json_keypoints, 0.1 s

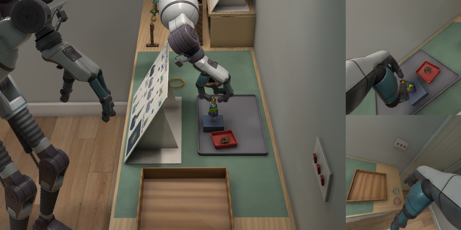R 729 -329 419, 0 0 -100, 100 0 0, 119, tips 21 -14 152, 30 130 154, 6 130 155. L 786 266 115, 0 -2 -100, -93 -36 1, 7, tips 25 -39 133, 26 -78 136, 9 -54 93. Base. Camera 1519 -1172 1150, -44 70 -56, 85 52 -2
{"right": {"points": [729.0, -328.4, 539.4, 659.4, -328.6, 419.5, 798.4, -328.6, 419.3], "thumb": [21.3, -13.6, 151.9], "index": [29.9, 129.6, 153.6], "middle": [5.8, 130.3, 154.5]}, "left": {"points": [785.9, 268.4, 234.8, 773.0, 261.6, 114.9, 798.1, 271.3, 114.7], "thumb": [24.5, -39.0, 133.4], "index": [26.2, -78.2, 135.6], "middle": [9.0, -54.3, 92.8]}, "base": [0.0, 0.0, 0.000]}

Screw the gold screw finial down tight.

{"right": {"points": [729.5, -328.8, 539.6, 659.9, -329.0, 419.7, 798.9, -329.0, 419.5], "thumb": [21.2, -13.5, 151.9]}, "left": {"points": [784.8, 265.4, 235.2, 776.7, 254.7, 115.2, 793.4, 275.3, 115.2], "thumb": [24.8, -39.4, 133.4], "index": [26.3, -78.5, 135.6], "middle": [9.0, -54.3, 92.9]}, "base": [-0.1, 0.0, 0.000]}
